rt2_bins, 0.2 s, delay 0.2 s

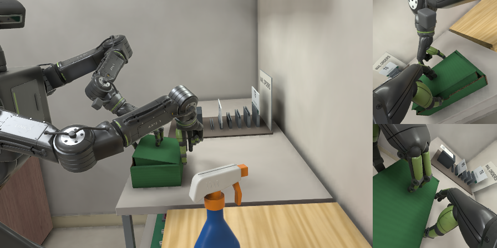R 580 -30 875, 0 0 -100, 9 100 0, 88, tips 15 -5 124, 24 98 125, 6 98 125, -10 40 66, -21 39 60. L 452 -15 911, 12 0 -99, -99 1 -12, 55, tips 14 -18 125, 24 -87 125, 7 -87 125, -10 -40 63, -22 -39 57. Base. Camera 632 -1008 1272, -4 96 -29, 100 3 -7

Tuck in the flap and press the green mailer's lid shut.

0 128 128 128 128 128 128 20 128 128 128 128 128 128 128 128 128 128 128 128 128 128 128 128 128 124 129 137 128 123 128 129 128 128 128 128 128 129 128 128 128 128 128 128 128 128 128 128
